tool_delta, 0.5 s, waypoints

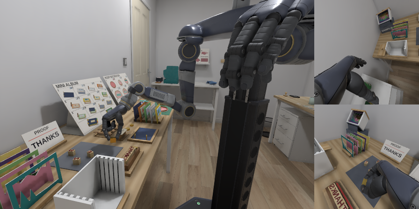R -176 299 592, 12 87 -48, -97 0 -25, 8, tips 15 30 124, 15 61 125, 7 45 63, -10 42 56, -22 41 51. L 152 25 264, 0 100 0, 84 0 55, 96, tips 15 12 123, 21 -106 124, 4 -106 125, -13 -107 122, -28 -104 102. Base. Camera 384, 0 26 97, 100 -2 0

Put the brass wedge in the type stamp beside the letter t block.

R518416509473500547492t502517494i502484494m500500499r500500500l500501499 L499500500 B500500500
